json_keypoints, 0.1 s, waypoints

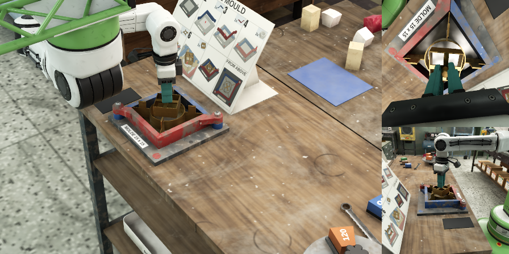R 676 261 108, 0 0 -100, 49 87 0, 15. Base. Camera -93 -952 1164, 45 63 -63, 81 -58 -1
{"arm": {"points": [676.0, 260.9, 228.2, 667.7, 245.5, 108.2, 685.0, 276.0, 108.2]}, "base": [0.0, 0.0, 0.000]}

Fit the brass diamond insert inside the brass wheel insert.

{"arm": {"points": [675.5, 260.3, 222.6, 671.1, 251.6, 102.6, 680.9, 269.0, 102.6]}, "base": [0.1, 0.3, 0.000]}
